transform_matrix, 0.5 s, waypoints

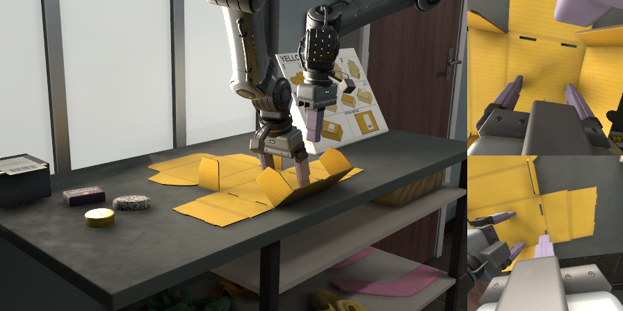R 222 4 103, 5 1 -100, 18 -98 0, 0. L 213 93 18, 5 -29 -96, -99 -15 0, 88. Base. Camera -664 906 384, 77 -58 -25, -60 -80 1
right matrix: 0.981 0.184 0.053 0.222 0.184 -0.983 0.007 0.004 0.054 0.003 -0.999 0.103; gripper: 0.000
left matrix: 0.143 -0.989 0.045 0.213 -0.944 -0.150 -0.293 0.093 0.296 -0.001 -0.955 0.018; gripper: 0.088
base: 0.000 0.000 0.000

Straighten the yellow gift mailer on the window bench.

right matrix: 0.970 0.185 0.159 0.315 0.182 -0.983 0.029 0.025 0.162 0.001 -0.987 0.110
left matrix: 0.143 -0.989 0.045 0.212 -0.944 -0.150 -0.293 0.092 0.296 -0.001 -0.955 0.006
